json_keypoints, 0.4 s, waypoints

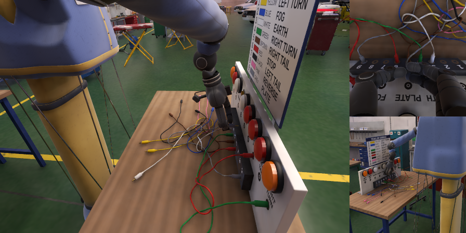R 705 -198 128, 33 -3 -94, 7 100 0, 2, tips 0 -15 160, 15 7 159, -15 14 161. Base. Camera 624 -799 538, -16 83 -53, 99 16 -6
{"arm": {"points": [665.1, -194.6, 241.1, 704.5, -209.0, 128.1, 706.1, -186.9, 128.0], "thumb": [0.0, -14.5, 159.8], "index": [15.2, 6.6, 159.4], "middle": [-15.2, 13.7, 161.0]}, "base": [0.0, 0.0, 0.000]}

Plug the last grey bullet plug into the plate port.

{"arm": {"points": [664.5, -194.1, 242.6, 704.0, -207.4, 129.6, 705.4, -187.4, 129.5], "thumb": [0.0, -9.4, 156.7], "index": [15.2, 4.6, 158.3], "middle": [-15.2, 8.6, 159.0]}}
